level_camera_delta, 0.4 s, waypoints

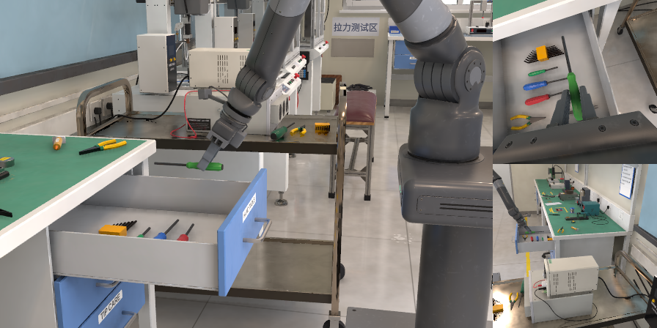R -98 366 1333, -53 84 11, 21 0 98, 20. Camera 520, 0 27 96, 100 0 0

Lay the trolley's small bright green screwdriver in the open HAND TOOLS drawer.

R472529507500500500480
